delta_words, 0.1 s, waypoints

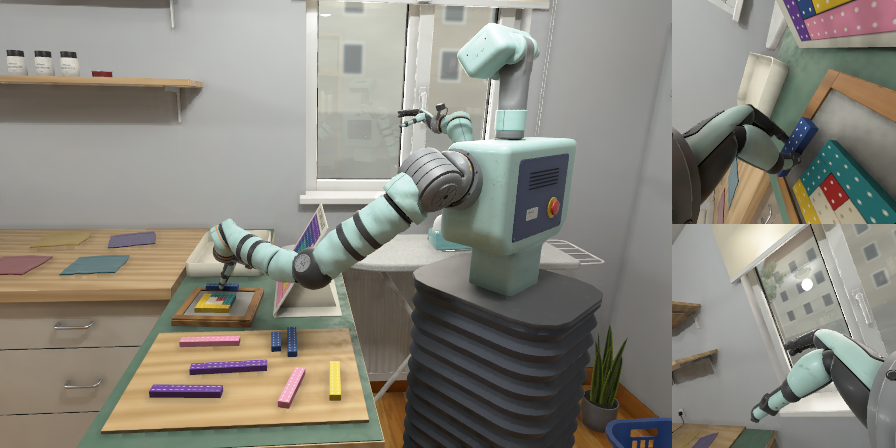R 222 52 1531, -97 19 14, 6 -38 92, 81, tips 13 -10 103, 18 89 104, 3 90 105. L -310 502 1156, -32 95 0, -1 -1 -100, 9, tips 13 -25 104, 13 -54 106, 6 -38 53. Base. Camera 551, 0 27 96, 100 -2 0

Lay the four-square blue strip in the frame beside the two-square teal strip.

R right 0 tipaway 0 L left 1 down 9 tipaway 1 cw 1 close 9t500499500i501501500m500501501 B500500500
